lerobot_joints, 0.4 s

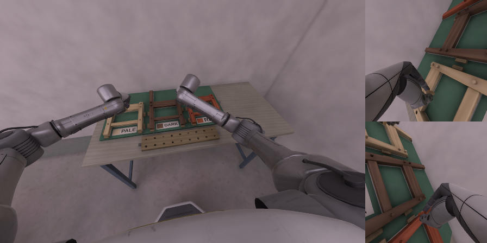R joints 45 25 -40 92 19 -79 19, 745 -134 108, 13 -28 -95, 89 45 -1, 0, tips 17 40 134, 17 63 135, 7 48 68, -11 45 60. L joints 55 47 -65 90 34 -60 38, 769 252 84, 11 29 -95, -93 36 1, 1, tips 16 -38 134, 17 -61 135, 7 -49 68, -11 -46 60. Torso joints 756. Base. Camera 133 -13 638, 63 -11 -77, -17 -98 0
{"right_j1.pos": 44.7, "right_j2.pos": 24.7, "right_j3.pos": -40.2, "right_j4.pos": 92.4, "right_j5.pos": 19.3, "right_j6.pos": -79.4, "right_j7.pos": 18.5, "right_grip.pos": 0, "right_thumb_x.pos": 16.7, "right_thumb_y.pos": 39.6, "right_thumb_z.pos": 134.3, "right_index_x.pos": 17.1, "right_index_y.pos": 62.9, "right_index_z.pos": 134.9, "right_middle_x.pos": 7.4, "right_middle_y.pos": 48.2, "right_middle_z.pos": 67.8, "right_ring_x.pos": -10.8, "right_ring_y.pos": 45.5, "right_ring_z.pos": 60.3, "left_j1.pos": 54.6, "left_j2.pos": 47.4, "left_j3.pos": -65.1, "left_j4.pos": 90.1, "left_j5.pos": 33.5, "left_j6.pos": -59.7, "left_j7.pos": 37.5, "left_grip.pos": 1, "left_thumb_x.pos": 16.4, "left_thumb_y.pos": -37.5, "left_thumb_z.pos": 133.9, "left_index_x.pos": 17.3, "left_index_y.pos": -60.6, "left_index_z.pos": 135.3, "left_middle_x.pos": 7.1, "left_middle_y.pos": -48.8, "left_middle_z.pos": 67.6, "left_ring_x.pos": -11.0, "left_ring_y.pos": -46.2, "left_ring_z.pos": 60.2, "t1.pos": 755.8, "forward.pos": 0.0, "left.pos": 0.0, "turn_left.pos": 0.0}

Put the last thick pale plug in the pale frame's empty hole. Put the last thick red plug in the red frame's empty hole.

{"right_j1.pos": 52.4, "right_j2.pos": 23.3, "right_j3.pos": -38.5, "right_j4.pos": 74.2, "right_j5.pos": 21.4, "right_j6.pos": -71.8, "right_j7.pos": 16.3, "right_grip.pos": 0, "right_thumb_x.pos": 16.5, "right_thumb_y.pos": 47.7, "right_thumb_z.pos": 131.7, "right_index_x.pos": 17.9, "right_index_y.pos": 55.7, "right_index_z.pos": 132.6, "right_middle_x.pos": 7.3, "right_middle_y.pos": 48.2, "right_middle_z.pos": 67.7, "right_ring_x.pos": -10.8, "right_ring_y.pos": 45.1, "right_ring_z.pos": 60.8, "left_j1.pos": 60.9, "left_j2.pos": 39.0, "left_j3.pos": -64.9, "left_j4.pos": 65.8, "left_j5.pos": 37.8, "left_j6.pos": -55.2, "left_j7.pos": 32.9, "left_grip.pos": 0, "left_thumb_x.pos": 17.2, "left_thumb_y.pos": -45.7, "left_thumb_z.pos": 131.8, "left_index_x.pos": 18.6, "left_index_y.pos": -52.4, "left_index_z.pos": 132.5, "left_middle_x.pos": 7.1, "left_middle_y.pos": -48.7, "left_middle_z.pos": 67.4, "left_ring_x.pos": -11.0, "left_ring_y.pos": -46.2, "left_ring_z.pos": 60.2, "t1.pos": 755.0, "forward.pos": -0.1, "left.pos": 0.0, "turn_left.pos": 0.0}
